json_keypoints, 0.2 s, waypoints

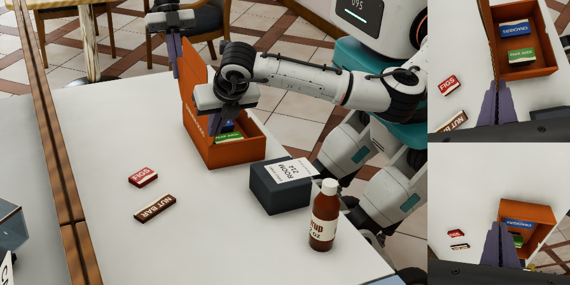R 582 -145 141, 1 51 -86, -100 1 -1, 2. L 586 154 140, 0 -51 -86, -100 2 -1, 2. Base. Camera 928 1114 770, -28 -79 -55, -94 33 0
{"right": {"points": [580.8, -206.7, 244.0, 593.1, -145.1, 141.2, 571.0, -144.9, 141.1]}, "left": {"points": [586.3, 215.8, 242.8, 575.1, 154.5, 139.7, 597.2, 154.1, 139.9]}, "base": [0.0, 0.0, 0.000]}

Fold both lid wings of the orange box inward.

{"right": {"points": [574.0, -206.5, 243.6, 589.7, -145.0, 141.3, 569.7, -143.7, 141.0]}, "left": {"points": [582.1, 215.2, 243.7, 574.6, 153.4, 140.7, 594.6, 153.9, 140.9]}}
